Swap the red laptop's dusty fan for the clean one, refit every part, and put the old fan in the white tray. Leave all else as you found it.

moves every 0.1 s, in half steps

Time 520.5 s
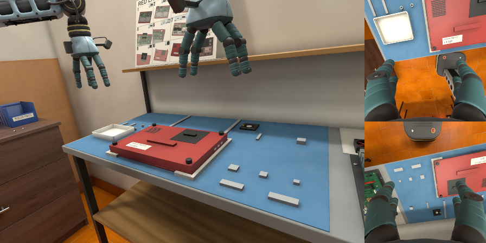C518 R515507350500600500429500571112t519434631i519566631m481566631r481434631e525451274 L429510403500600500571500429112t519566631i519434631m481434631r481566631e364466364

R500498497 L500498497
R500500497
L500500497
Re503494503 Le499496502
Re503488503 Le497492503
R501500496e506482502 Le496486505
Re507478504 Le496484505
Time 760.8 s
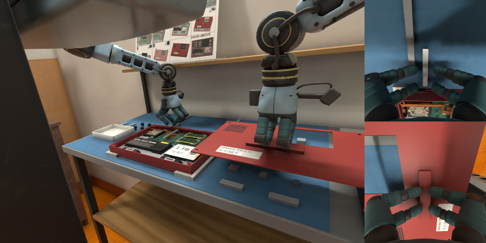C518 R544549340500600500443500418009t519487608i519513609m481513609r481487609e593459292 L485564442500600501583500444022t519519609i519481609m481481610r481519609e420475419

L499434473
L496440435e472470506
L493458394
L491478369
L490492363497502500500
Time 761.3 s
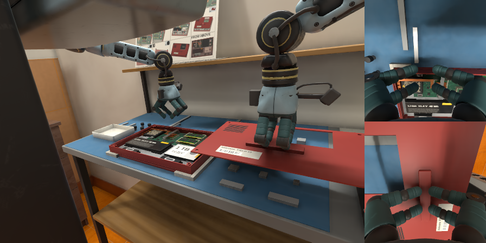C518 R544549340499600500443500418009t519487608i519513609m481513609r481487609e593459292 L485553429500600501583501444022t519519609i519481609m481481610r481519609e413471419

L492502370
L494514397
L496526435
L497528466
L497520487
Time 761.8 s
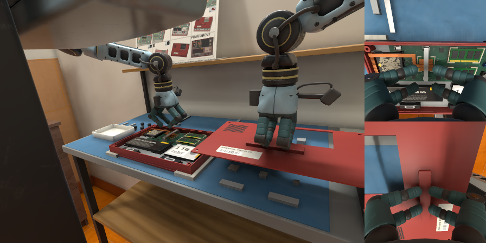C518 R544549340500600500443500418009t519487608i519513609m481513609r481487609e593459292 L484556410500600500582500443022t519519609i519481609m481481610r481519609e413473418

hold
hold
hold
hold
L500516497
L500530497
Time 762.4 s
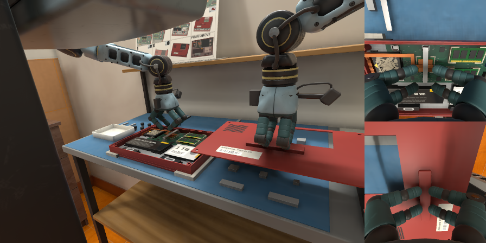C518 R544549340500600500443500418009t519487608i519513609m481513609r481487609e593459292 L483558410500600500582500443022t519519609i519481609m481481610r481519609e413474418

L500536497
L498530499
hold
L497508497
hold
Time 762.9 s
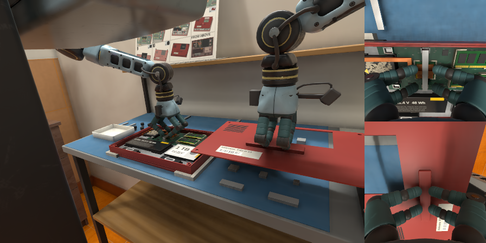C518 R544549340500600500443500418009t519487608i519513609m481513609r481487609e593459292 L484564410500600500582500443022t519519609i519481609m481481610r481519609e414477417

hold
hold
Lt500495500i500505500m500505500r500495500
hold
Lt500495500i500505500m500505500r500495500
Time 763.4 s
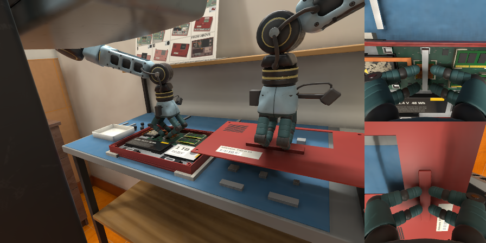C518 R544549340500600500443500418009t519487608i519513609m481513609r481487609e593459292 L483564410500600500582500443014t519515609i519485609m481485610r481515609e414477417

Lt500495500i500505500m500505500r500495500
Lt500495500i500505500m500505500r500495500
Lt500495500i500505500m500505500r500495500
Lt500495500i500505500m500505500r500495500
Lt500500499i500505500m500505500r500495500
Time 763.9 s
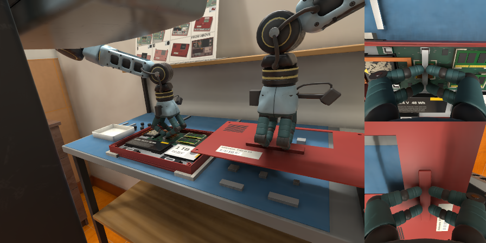C518 R544549340500600500443500418009t519487608i519513609m481513609r481487609e593459292 L484564410500600500582500443002t519509610i519490609m481490610r481509609e414477417

Lt500501499i500500499m500500499r500495500
L498502499500498500500t500498498i500503497m500503497r500498498
Lt500496498i500504496m500505496r500496496
Lt500496498i500505496
Lt500496498m500506496r500495496
Li500506496
Lt500495497m500507495r500494495
Li500507495m500508495
hold
Lt500494496i500509494m500509494r500492494
hold
Lt500493496i500510493m500510493r500491493
hold
Lt500493495i500511492m500511492r500490492
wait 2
L498500499
L498496499
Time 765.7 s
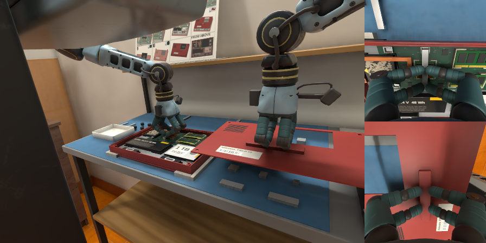C518 R544549340500600500443500418009t519487608i519513609m481513609r481487609e593459292 L484563410500600500582500443000t519508608i519491609m481491609r481508609e414477417

L498494499
hold
L498492499
L498490499
L498488499
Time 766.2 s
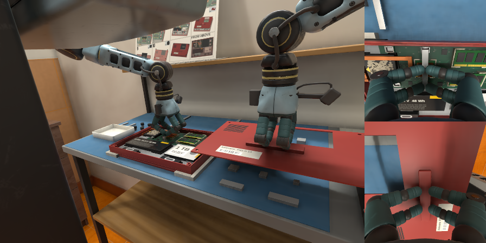C518 R544549340500600500443500418009t519487608i519513609m481513609r481487609e593459292 L484562410500600500582500443000t519508609i519491609m481491609r481508609e414476418

L498492499
hold
hold
hold
L498482499
L500468503i500509492m500509492r500492493
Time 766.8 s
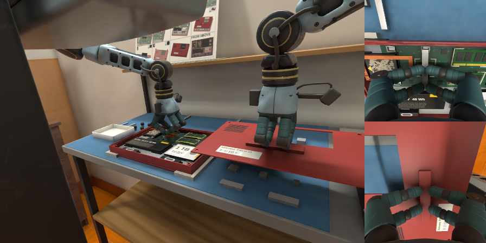C518 R544549340500600500443500418009t519487608i519513609m481513609r481487609e593459292 L483561410500600500582500443000t519508609i519491609m481491609r481508609e413476418

L513460529t500494496i500509493m500509493r500493494
L524464559500502500500i500508494m500508494
L538476590r500493495
L543490605t500495496r500494495
L545502606i500507494m500507494
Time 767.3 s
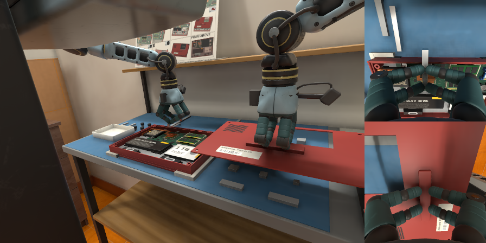C518 R544549340500600500443500418009t519487608i519513609m481513609r481487609e593459292 L489555422500600500582500443000t519508609i519491609m481491609r481508609e417473419

L540514597
L528532570
L515548538t500495497m500507495r500494496
L504554514503502500500
L500550503
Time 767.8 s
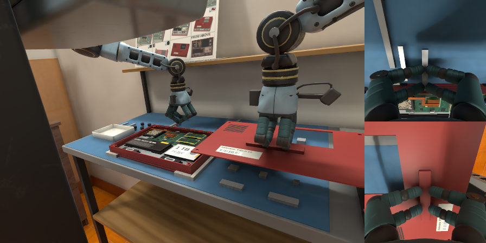C518 R544549340500600500443500418009t519487608i519513609m481513609r481487609e593459292 L494562436499600499582500443000t519508609i519491609m481491609r481508609e426476419

L498536499
L498522499
L497510497501500498500
L498504499
hold
